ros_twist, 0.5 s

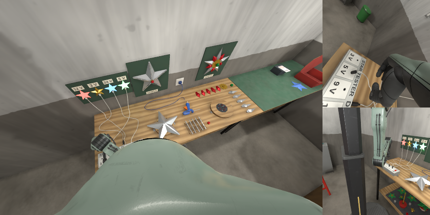R 377 332 132, 29 -20 -94, 17 97 -16, 10, tips 22 36 129, 23 77 130, 8 52 90, -13 48 80. Base. Camera 100 -12 916, 56 -9 -83, -17 -99 0

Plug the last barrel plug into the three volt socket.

twist: {linear: {x: 0.055, y: -0.069, z: -0.028}, angular: {x: 0.15, y: 0.64, z: 0.22}}
gripper: {position: 0.010}
thumb: {thumb_x: 0.000, thumb_y: 0.000, thumb_z: 0.000}
index: {index_x: 0.000, index_y: 0.000, index_z: 0.000}
middle: {middle_x: 0.000, middle_y: 0.000, middle_z: 0.000}
ring: {ring_x: 0.000, ring_y: 0.000, ring_z: 0.000}
cmd_vel: {linear: {x: 0.000, y: 0.000}, angular: {z: 0.000}}
